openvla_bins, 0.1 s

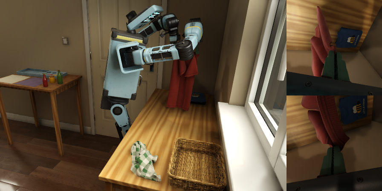R 392 -314 1503, 20 82 53, 24 -57 79, 2. L 244 -338 1547, 21 82 54, 26 -58 77, 3. Base. Camera 1508, 3 -93 -37

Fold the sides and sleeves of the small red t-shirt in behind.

128 128 128 128 128 128 0 128 128 128 128 128 128 0 123 117 128
